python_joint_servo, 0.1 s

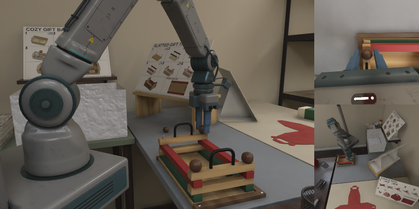R joints 50 30 25 113 -19 41 -153, 462 -228 105, 0 0 -100, -64 -77 0, 36. Torso joints 605. Base. Camera -311 -479 350, 86 47 -20, 48 -88 -2
arm.servo_j([0.866, 0.521, 0.438, 1.970, -0.332, 0.721, -2.671])
arm.gripper.move(0.036)
torso.move(0.605)
base.move(0.000, 0.000, 0.000)

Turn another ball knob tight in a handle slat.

arm.servo_j([0.864, 0.521, 0.436, 1.969, -0.330, 0.721, -2.665])
arm.gripper.move(0.000)
